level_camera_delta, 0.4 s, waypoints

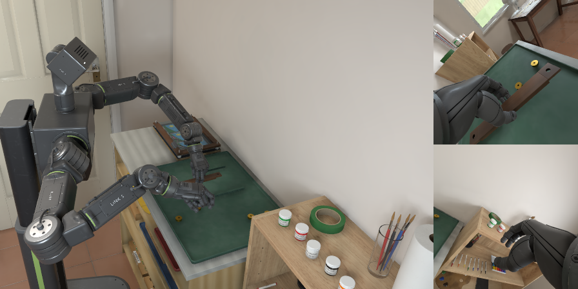R 5 841 1017, 42 91 4, 90 -42 9, 29, tips 13 19 105, 20 60 105, 5 60 105, -8 34 55, -18 32 50. L -23 1067 1462, -1 100 0, -45 0 90, 21, tips 13 -22 105, 20 -56 106, 5 -56 106, -9 -35 47, -18 -35 43. Base. Camera 2000, 3 52 85, 100 -6 0

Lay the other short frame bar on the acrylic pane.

R500500501500500500501t500500500i500500500m500500500r500501499l500500499 L500500501500500500485t501488497i499506499m500507498r500500500l500500500 B481570500
